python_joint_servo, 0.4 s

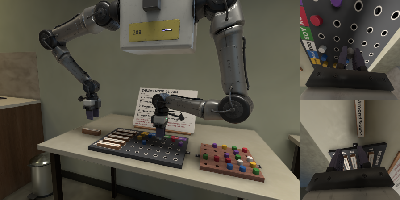R joints 0 82 -103 125 -18 -44 13, -30 -404 118, 0 0 -100, -100 -4 0, 39. L joints 5 17 -109 111 -1 -93 20, -42 8 69, 0 0 -100, 100 3 0, 18. Torso joints 633. Camera 698 223 372, -92 -34 -16, -35 94 2
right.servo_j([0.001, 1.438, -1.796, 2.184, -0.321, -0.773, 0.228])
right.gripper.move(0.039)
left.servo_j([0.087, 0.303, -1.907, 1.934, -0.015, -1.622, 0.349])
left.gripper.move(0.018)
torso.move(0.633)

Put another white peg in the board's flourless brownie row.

left.servo_j([0.089, 0.195, -1.893, 1.776, 0.022, -1.565, 0.345])
left.gripper.move(0.009)
